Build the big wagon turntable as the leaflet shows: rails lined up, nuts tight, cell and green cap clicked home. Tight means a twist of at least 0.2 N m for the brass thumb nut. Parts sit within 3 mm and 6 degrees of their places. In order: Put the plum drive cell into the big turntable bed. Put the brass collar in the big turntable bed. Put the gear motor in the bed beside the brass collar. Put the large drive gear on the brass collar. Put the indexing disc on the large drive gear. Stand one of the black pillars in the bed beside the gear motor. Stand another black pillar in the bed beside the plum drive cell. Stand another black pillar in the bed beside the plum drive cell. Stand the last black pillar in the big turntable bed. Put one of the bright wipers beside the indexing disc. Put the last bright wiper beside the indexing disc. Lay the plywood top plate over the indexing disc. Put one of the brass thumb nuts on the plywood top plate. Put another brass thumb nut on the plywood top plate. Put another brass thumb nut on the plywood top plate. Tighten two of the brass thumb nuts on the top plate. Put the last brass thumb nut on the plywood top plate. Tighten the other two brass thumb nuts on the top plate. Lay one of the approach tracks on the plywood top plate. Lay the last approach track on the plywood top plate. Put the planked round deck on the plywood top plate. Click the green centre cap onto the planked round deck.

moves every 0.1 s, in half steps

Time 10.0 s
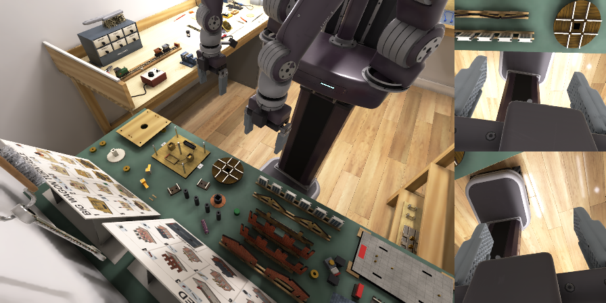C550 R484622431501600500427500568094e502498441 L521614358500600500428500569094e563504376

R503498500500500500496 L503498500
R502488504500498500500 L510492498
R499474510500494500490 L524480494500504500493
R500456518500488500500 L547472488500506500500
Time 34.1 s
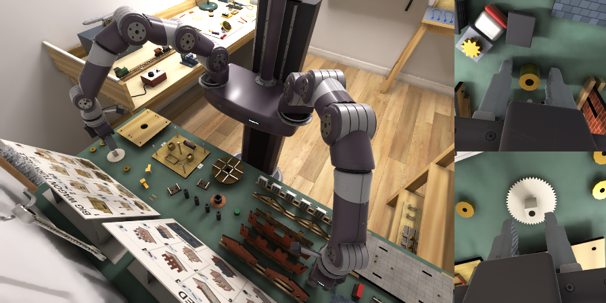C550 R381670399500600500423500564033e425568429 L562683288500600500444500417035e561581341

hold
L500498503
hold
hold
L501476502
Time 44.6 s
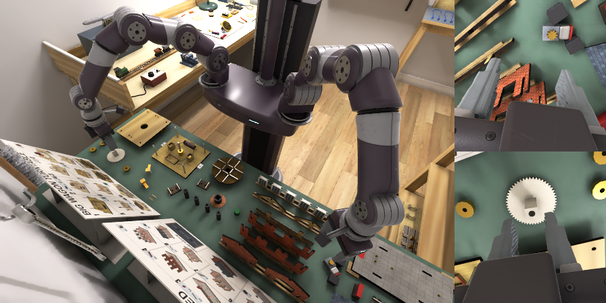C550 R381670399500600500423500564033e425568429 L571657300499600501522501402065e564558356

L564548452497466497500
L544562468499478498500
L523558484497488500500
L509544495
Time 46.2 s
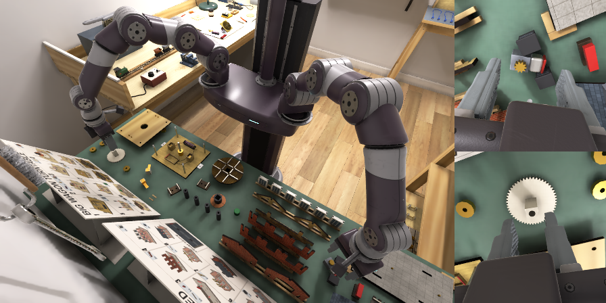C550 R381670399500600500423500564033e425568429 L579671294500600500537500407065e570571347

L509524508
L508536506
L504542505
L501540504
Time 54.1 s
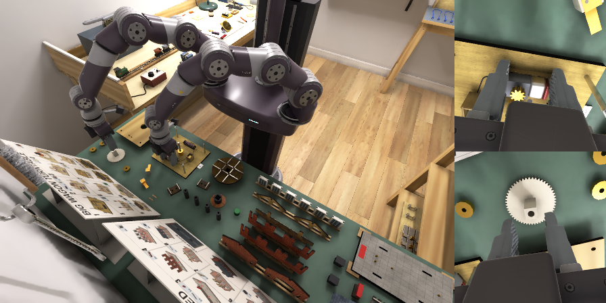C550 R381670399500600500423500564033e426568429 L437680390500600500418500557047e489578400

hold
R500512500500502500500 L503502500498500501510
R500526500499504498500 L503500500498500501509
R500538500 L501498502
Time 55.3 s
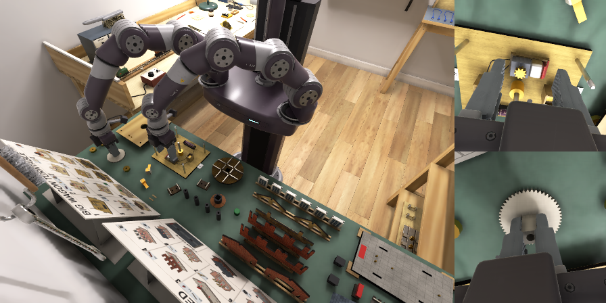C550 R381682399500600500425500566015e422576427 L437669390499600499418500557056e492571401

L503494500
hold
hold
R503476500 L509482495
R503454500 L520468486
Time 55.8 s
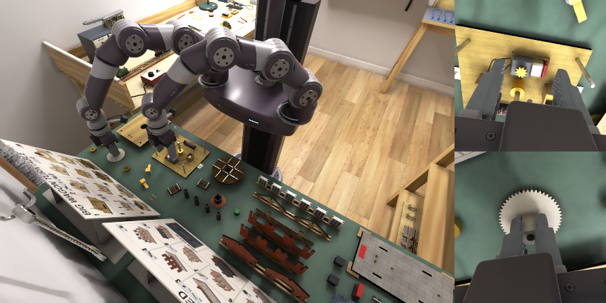C550 R381680399500600500425500566015e423575428 L438668389499600499418500557056e493569401

R506428500 L541466468
R514412501 L559474453502500499497
R537406500500498500500 L573482441
R561416501 L582492433
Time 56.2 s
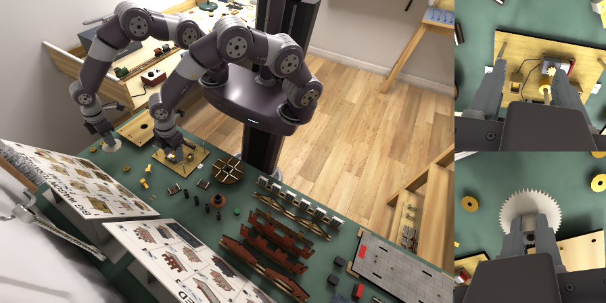C550 R384664399499600499424500565015e429563431 L449663380499600500418499557053e501561396

R588442502502496499500 L586496431
R606468502500494497500 L584498432499500498497
R613486504500494497500 L584498432
R615496503500494497500 L584498429
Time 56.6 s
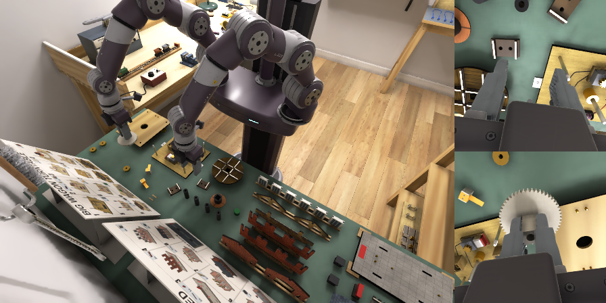C550 R404655400499600499422500563015e443550434 L467663365499600500418499557050e510556388

R616498502500494497500 L584502429
R618498503500494497500 L581506432502500499497
R618500503500494497500 L572518442
R615500503500494497500 L558530454
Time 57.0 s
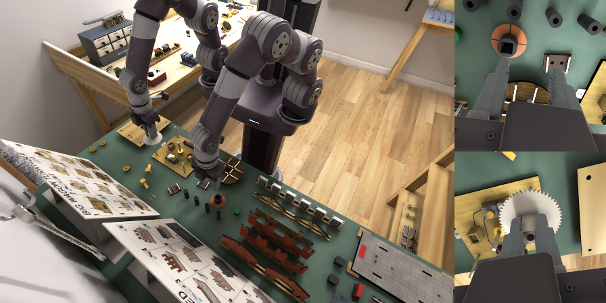C550 R429655401499600499419500559015e456544435 L484665351499600501418499557047e518554380

R603502505500494497500 L537536472
R589506503500494497500 L518534487
R568514503 L507520496
R544516502 L502506499
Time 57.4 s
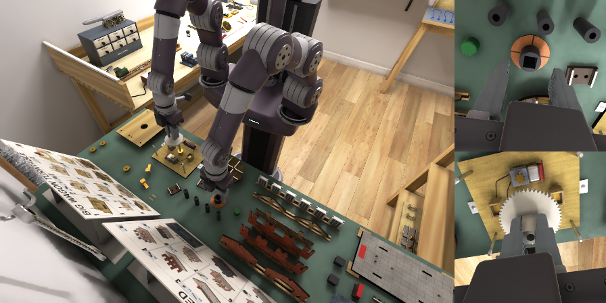C550 R447657401500600500417500556015e465542436 L489671347500600501418499557047e519558375

R523510502
R508502501
R501500502500498500500
R501498502
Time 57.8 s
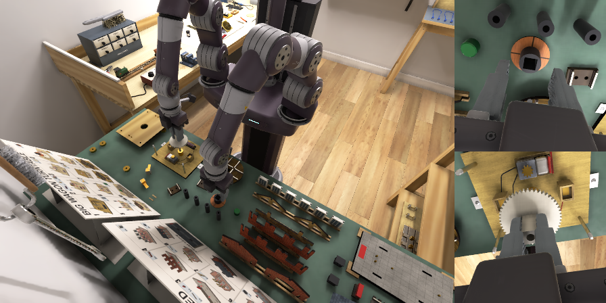C550 R450659401500600500417500556015e465542435 L489671347500600501418500557047e518558375

R501498502
hold
L501498502
L500498503
R501500502
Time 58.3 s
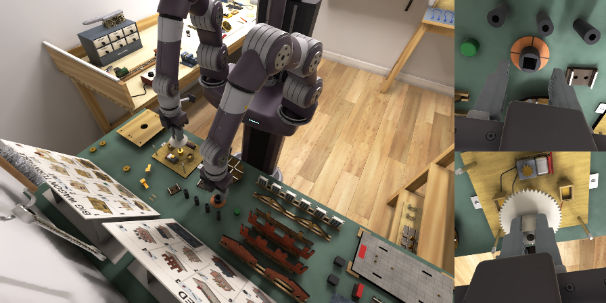C550 R450659401500600500417500555015e466542435 L489671348500600501418500557047e518558375

hold
hold
hold
R497506503
R494512505
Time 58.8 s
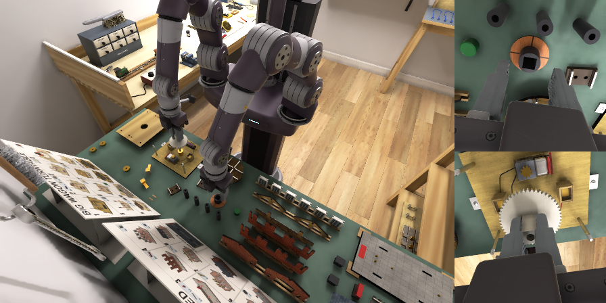C550 R449660402500600500417500555015e465542434 L489671348500600501418500557047e518558375

R495512504
R500510503
R501510502
R501514502
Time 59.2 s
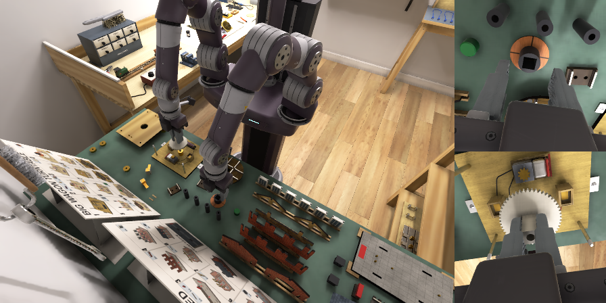C550 R449663402500600500417500555015e464544432 L489671348500600501418500557047e518558375

R501522502
R501532502
R501536502
R501536502
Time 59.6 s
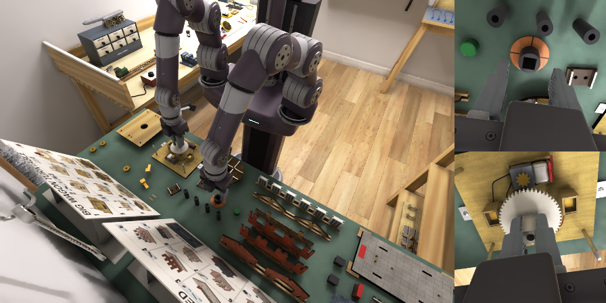C550 R449670402500600500417500555015e462548428 L489671347500600501418500557047e518558375

R501528502
R501518502
R501512502
R501508502
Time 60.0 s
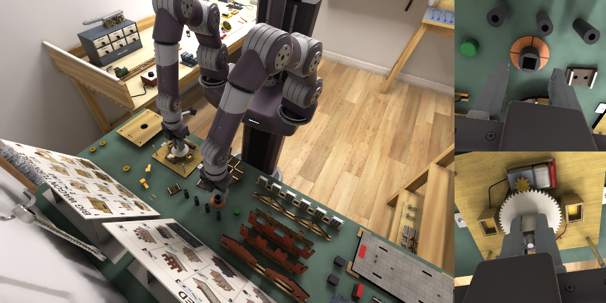C550 R449674402500600500417500555015e460551425 L489671348500600501418500557047e518558375

hold
hold
R501500502500502500510 L501512502500498500500
R501498502500502500509 L504526502
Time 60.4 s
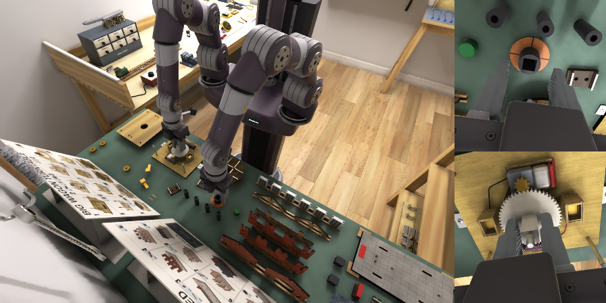C550 R449674402500600500417500556025e460552424 L489673348500600501417500556047e518559375

R500498500500500500500 L504536502
R501494502 L503540503
R501484502 L503536503
R501472502 L501526502498500501470
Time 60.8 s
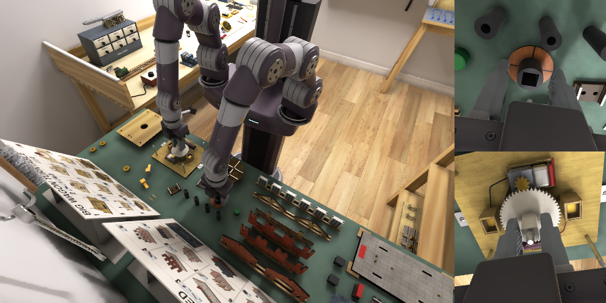C550 R449672402500600500417500556024e460551425 L489681348500600501417500556047e515564372

R501460502 L501514502
R501456502
R501462502
R501472502
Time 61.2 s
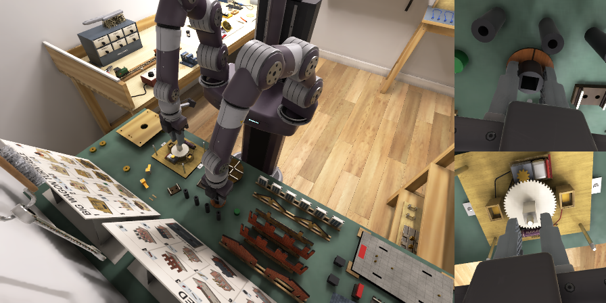C550 R449664402500600500417500556024e463545431 L489682348500600500417500556028e515565372

R501484502
hold
R500498500
hold
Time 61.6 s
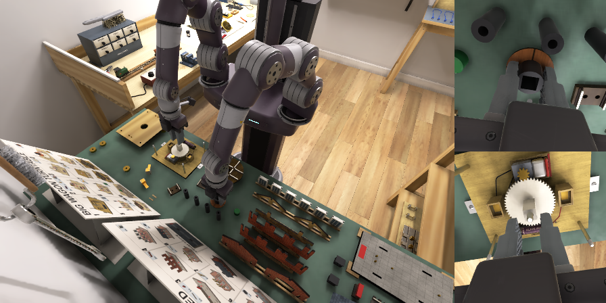C550 R449663402500600500417500556024e464544432 L489682348500600500417500556028e515565372

hold
hold
R490486501 L501480502
R476472499500500500503 L501456502
R455464499 L501430502
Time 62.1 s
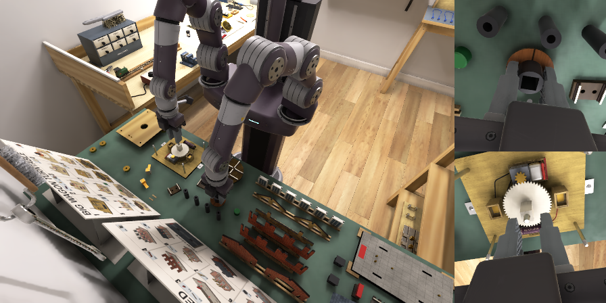C550 R446660402500600500417500556024e463543434 L489678348500600500417500556028e516562373

R438464497500500500505 L500416506
R421464496 L485414523
R411462497501500502503 L466426544
R407462498 L449454567
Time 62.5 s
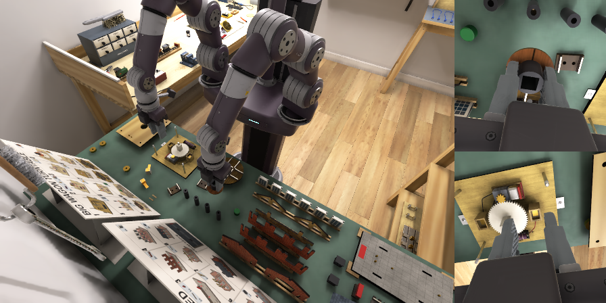C550 R430652400501600500417501556032e458542437 L486662352500600500417500556028e521552382

R408462496 L438482581
R418468496 L433496588
R432472497500500503503 L432498591
R449478498 L435498591
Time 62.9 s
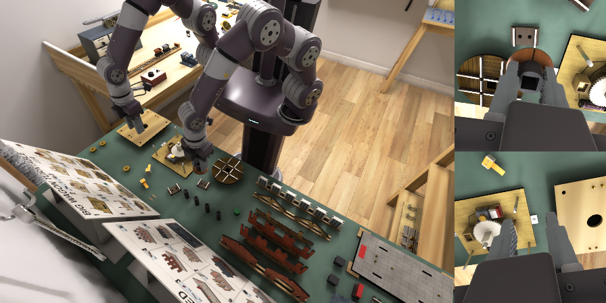C550 R413645399501600500417501556035e451544437 L471659370500600500417501556028e514552392

R466484500 L434500592
R484492500 L432500591500500500500
L434500589
R500498500 L442500580
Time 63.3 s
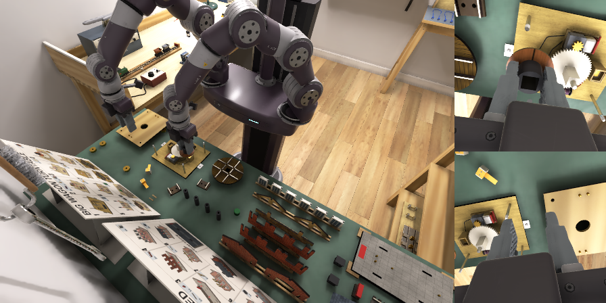C550 R408643399500600500417500556035e449545437 L457659389501600499417502556028e506555401

L450504571
L464512551
L479518531
L489512515
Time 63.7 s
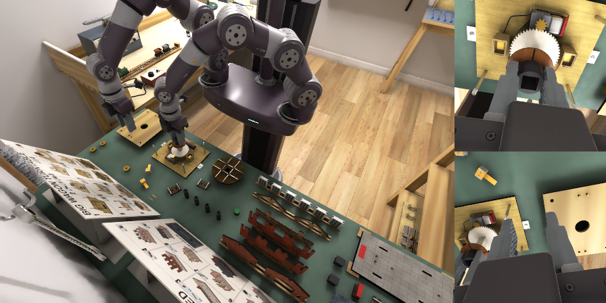C550 R407643399500600500417500556035e449545437 L448662400501600499417501556028e500560407

hold
hold
hold
hold
L503500500
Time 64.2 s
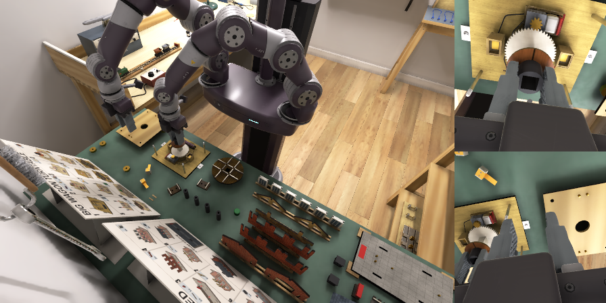C550 R407643399500600500417500556035e449545437 L448662400500600500417501556028e500560407

R504496499 L504500499
L504498499
hold
hold
hold
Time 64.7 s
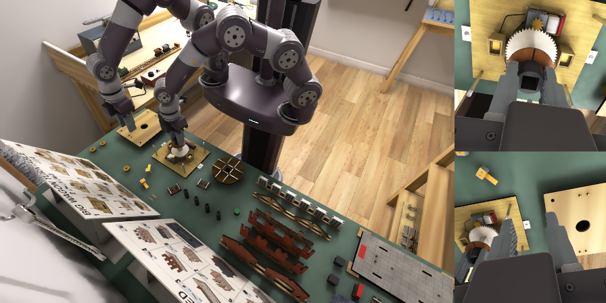C550 R408643399500600500417500556035e449545437 L448663400500600500417501556028e500560407

L503506500
L503514500500500503500
L501514502
L501510502
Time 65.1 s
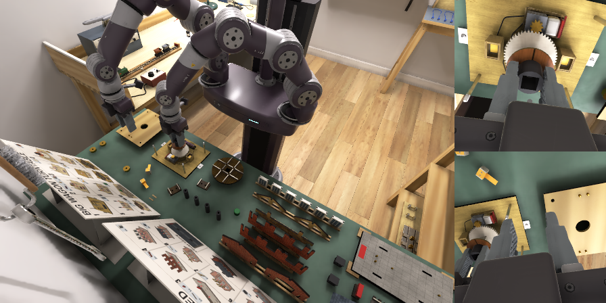C550 R408643399500600500417500556035e449545437 L448665400499600500417500556028e499561407

L503512500
L503514500
L503522500
L503528500
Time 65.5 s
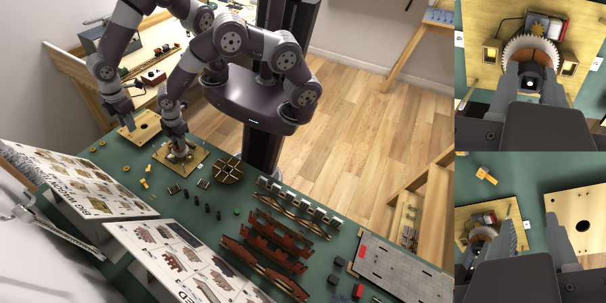C550 R408643399500600500417500556035e449545437 L448670400500600500417500556028e498563407

L503524500
L503516500
R503498500 L503510500
L503508500
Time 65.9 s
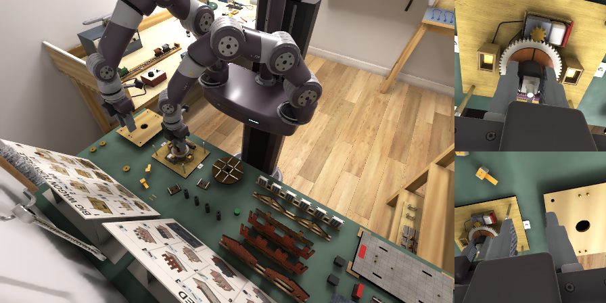C550 R408643399500600500417500556035e449545437 L448673400499600500417500556028e496566406

hold
hold
L500502500500500500510
L500500500
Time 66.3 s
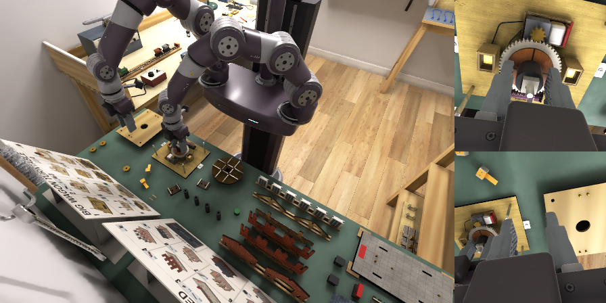C550 R408643399500600500417500556035e449545437 L448673400500600500417500556038e496566406

L503498500
L504492502
L504476499
L505458496
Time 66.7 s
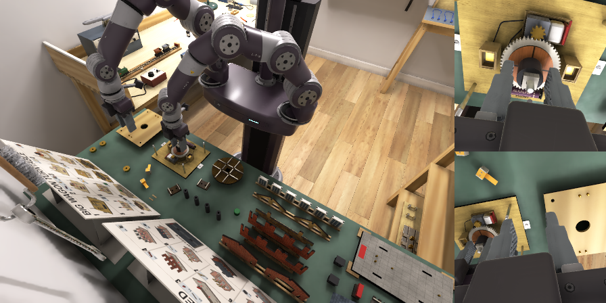C550 R408643399500600500417500556035e449545437 L448670400499600500417499556038e497565406

L511440488
L522428476
L540434454
R506498498 L556450432
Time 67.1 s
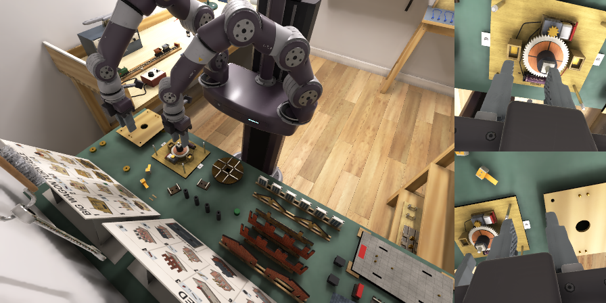C550 R408643399500600500417500556035e449545437 L454657393499600500417499556038e505556404

R518504487 L565472419
R531510474 L570490415
R547516460 L571498414
R563522447 L570498415
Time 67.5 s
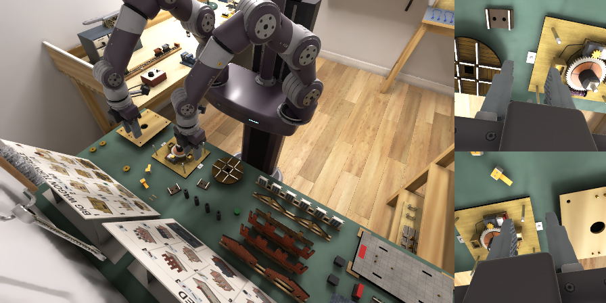C550 R415646392500600500417500556035e451545434 L468655375499600500417499556038e514550396

R576526439 L571498414
R581528435 L570500415
R583530431 L570500415500500497500
R581530432 L570500415500500497497
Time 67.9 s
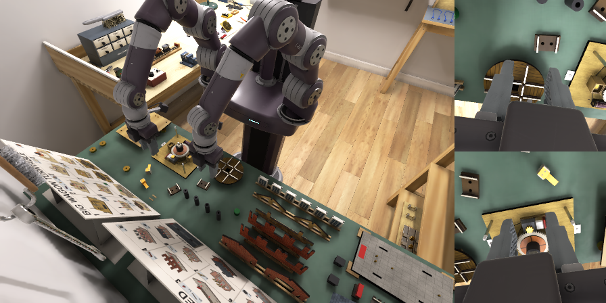C550 R432653378499600501417499556035e456549425 L483655357499600501417499556037e521549387

R581530432 L569498414
R583530431 L568498417
R583530431 L562500424
R580530433 L553500435
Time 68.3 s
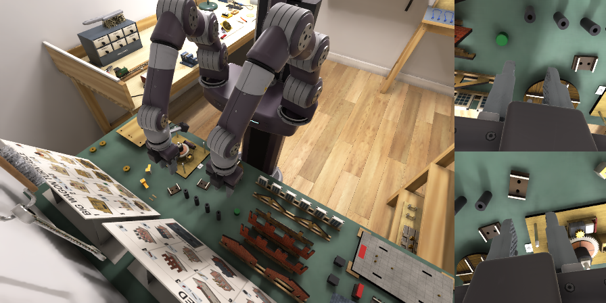C550 R449660363499600501417499556035e464555414 L496655340499600501417499556035e528549378

R570530441 L540500451
R560530450497500497500 L529498466
R543526464 L516498484
R528522477
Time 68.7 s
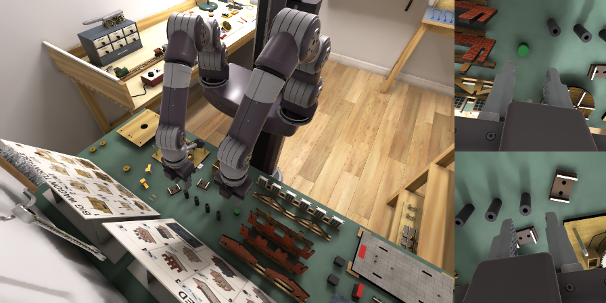C550 R461666353500600501417500556035e470563406 L501655333500600501417499556035e531550374

R512512490
hold
R501498502
hold
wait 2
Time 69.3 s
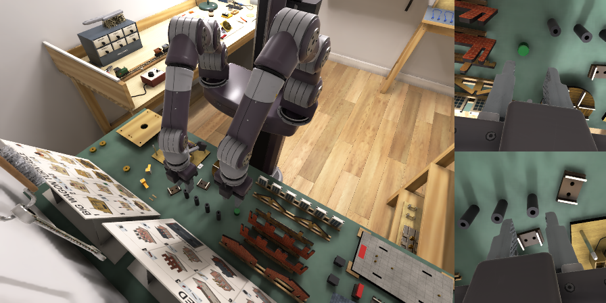C550 R462667352500600500417500556035e470564404 L501655334500600500417500556035e531550375

R498498504
L498498504
hold
R498500501
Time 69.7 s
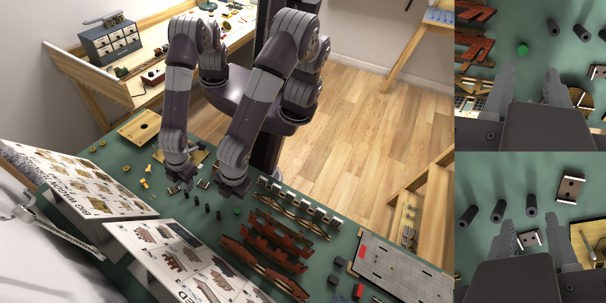C550 R461667353500600500417500556035e470564405 L501655334500600500417500556035e531550375

hold
hold
R498512501
R497528503
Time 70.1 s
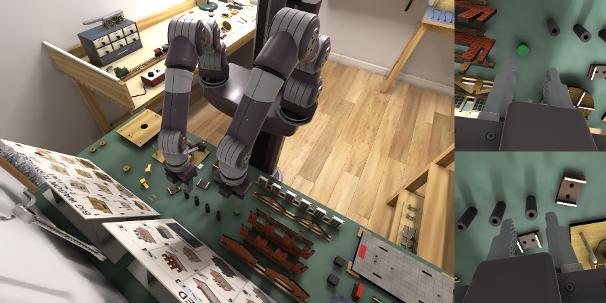C550 R461669353500600500417500556035e470565404 L501655334500600500417500556035e531550375

R497540503
R498542501
R500538503
R501530504
